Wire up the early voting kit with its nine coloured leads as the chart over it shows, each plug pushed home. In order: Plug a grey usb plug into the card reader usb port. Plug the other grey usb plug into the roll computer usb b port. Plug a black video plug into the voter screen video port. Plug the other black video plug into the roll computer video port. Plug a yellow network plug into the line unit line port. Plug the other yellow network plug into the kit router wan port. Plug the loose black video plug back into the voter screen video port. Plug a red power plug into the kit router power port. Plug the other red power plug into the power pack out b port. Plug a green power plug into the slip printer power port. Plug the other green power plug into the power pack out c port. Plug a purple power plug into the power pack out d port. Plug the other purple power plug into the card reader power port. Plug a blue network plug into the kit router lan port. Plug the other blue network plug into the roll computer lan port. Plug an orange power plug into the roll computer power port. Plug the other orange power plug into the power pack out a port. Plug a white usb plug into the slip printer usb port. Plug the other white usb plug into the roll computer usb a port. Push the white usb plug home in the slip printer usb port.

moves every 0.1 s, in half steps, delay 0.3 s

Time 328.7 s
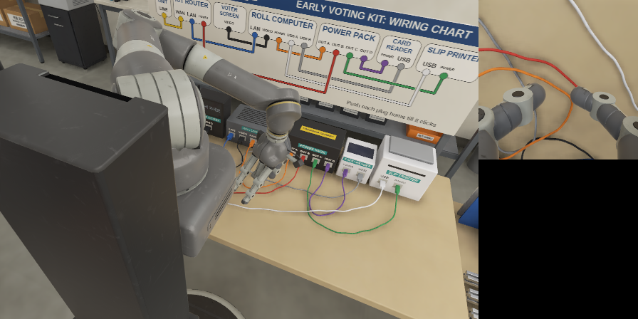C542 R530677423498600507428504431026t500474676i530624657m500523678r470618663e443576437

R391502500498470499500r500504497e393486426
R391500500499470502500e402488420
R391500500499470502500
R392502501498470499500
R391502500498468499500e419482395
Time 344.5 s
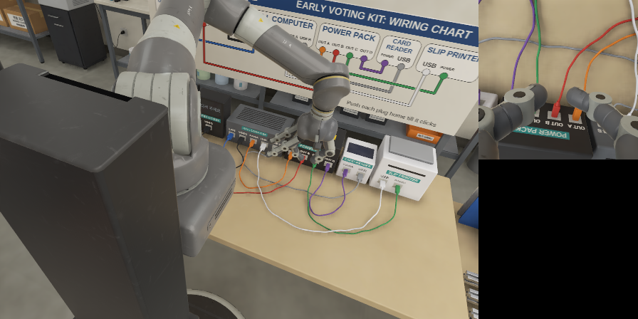C542 R566662431501599512403499523019t500477675i530621660m500519676r470621660e477553440

R605524495r500503497e595536476
R605524495e591538470
R605524495502500497500
R607524496
R607524496504500498500r500503497
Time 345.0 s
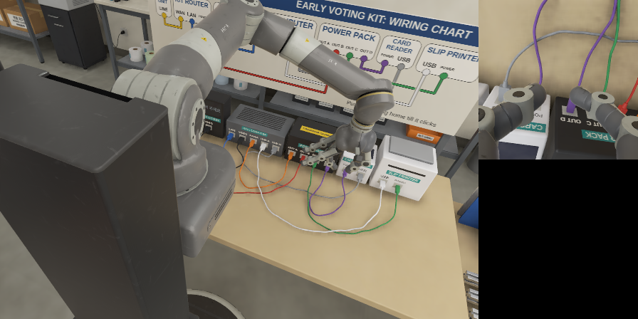C542 R596669430502599513403499524024t500475676i530623658m500522678r470621660e505563436

R603522496
R580516497503500495500
R554512499r500503497
R525504503
R508500503r500503497
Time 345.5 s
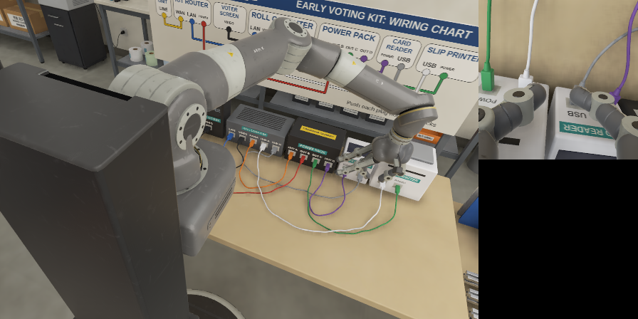C542 R628676428502599515403498523024t500475676i530623658m500523678r470620661e535574419

Rr500503497
Rr500506494
hold
hold
R499508502t500498500m500502500
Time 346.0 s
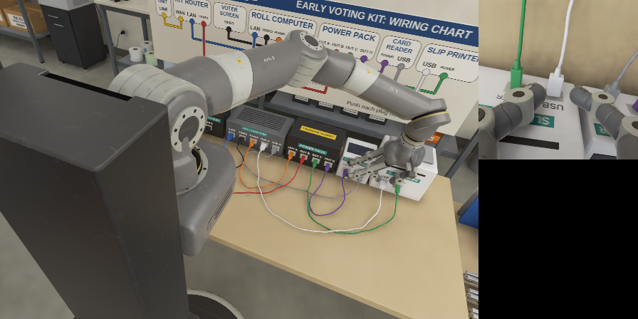C542 R633677428504599515403500523024t500475676i530623658m500523678r470617663e538575416

R501516503
R502522504
R503524502502500501500e503522492
R500522500
R499518502
